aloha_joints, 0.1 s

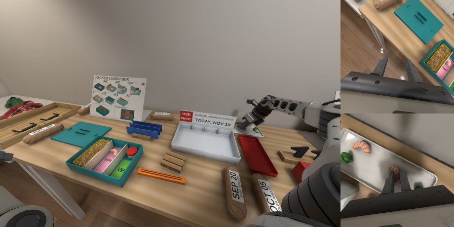R joints 93 89 -113 50 -63 57 -38, 350 -732 879, 38 -6 -92, -16 -99 0, 16. L joints 59 -18 35 92 -22 -109 134, 587 266 1010, 52 -15 -84, -27 -96 0, 49. Torso joints 392. Base. Camera 116 -49 1291, 73 -47 -49, -54 -84 0
[1.030, -0.307, 0.607, 1.603, -0.389, -1.902, 2.340, 0.44, 1.627, 1.558, -1.964, 0.867, -1.099, 0.987, -0.666, 0.14, 0.392, 0.000, 0.000, 0.000]

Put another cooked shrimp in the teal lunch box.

[1.030, -0.307, 0.607, 1.603, -0.389, -1.902, 2.340, 0.44, 1.627, 1.558, -1.964, 0.867, -1.099, 0.987, -0.666, 0.10, 0.392, 0.000, 0.000, 0.000]
